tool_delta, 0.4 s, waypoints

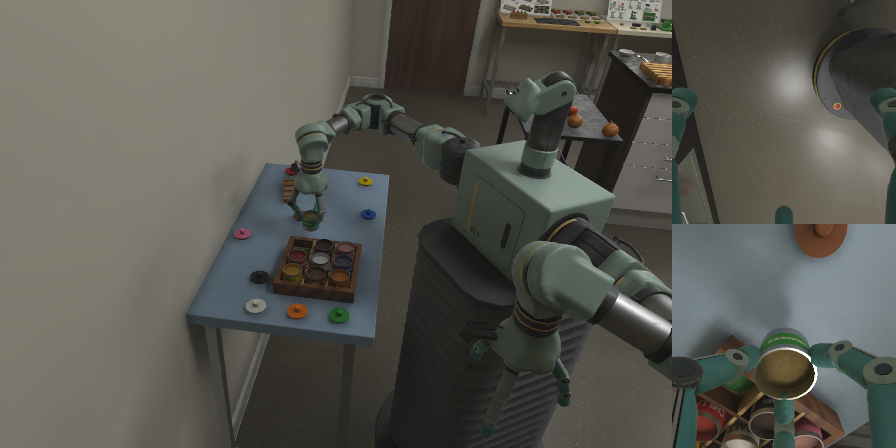R -41 818 1234, 0 100 0, 100 0 7, 44, tips 0 -29 146, 27 15 146, -26 15 146. L 293 643 496, 0 100 0, -39 0 92, 142, tips 0 82 147, 71 -41 147, -71 -41 147. Base. Camera 908, 2 57 82, 100 -4 0

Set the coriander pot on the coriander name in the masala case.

R424475480500500494485t500515494i480489491m518490492 L501500500 B500500500
